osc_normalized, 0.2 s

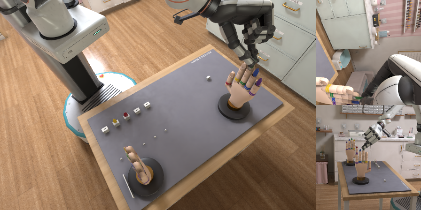R 848 200 992, 70 -21 -68, 35 93 7, 0, tips 22 54 177, 25 70 177, 9 64 89, -14 61 80, -31 59 72. Base. Camera 885 -257 1373, -38 37 -85, 79 61 -8

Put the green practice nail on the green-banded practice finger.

[0.000, -0.001, -0.025, 0.000, 0.000, 0.000, 1.00, 0.000, 0.000, 0.000, 0.000, 0.000, 0.000, 0.000, 0.000, 0.000, 0.000, 0.000, 0.000, 0.000, 0.000, 0.000, 0.000, 0.000, 0.000]
